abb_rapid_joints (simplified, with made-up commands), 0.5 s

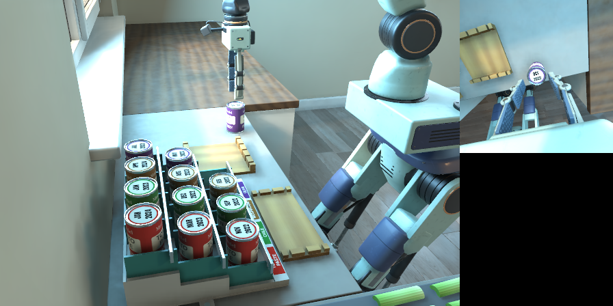R joints 14 26 -30 115 19 44 -55, 367 -269 916, 0 1 -100, 0 -100 -1, 60. Torso joints 342. Base. Camera 635 792 1299, -20 -85 -48, -97 23 0
MoveAbsJ [14.2,26.2,-29.5,114.7,18.6,44.4,-55.1], v10, fine, tool0;
g_MoveTo 60.1;
Set_torso [341.9];
Set_base [0.0,0.0,0.0];

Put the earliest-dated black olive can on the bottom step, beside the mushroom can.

MoveAbsJ [13.4,27.2,-30.4,115.0,20.0,43.4,-56.2], v10, fine, tool0;
g_MoveTo 72.1;
Set_base [0.0,-0.1,0.0];
